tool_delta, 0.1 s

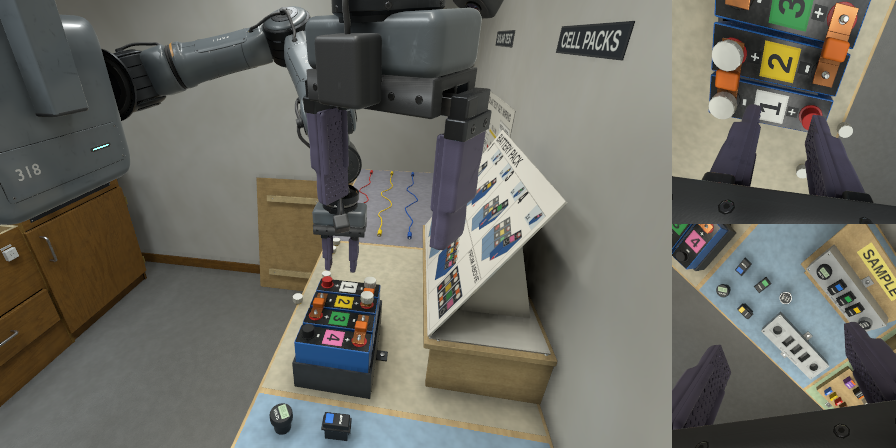R 34 110 249, 3 100 5, 73 2 -69, 94. L 3 396 608, 0 100 0, -99 0 17, 38. Base. Camera 563, -1 45 89, 100 2 0

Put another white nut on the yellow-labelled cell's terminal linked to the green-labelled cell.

R500500500 L484525503500501452500 B500500500
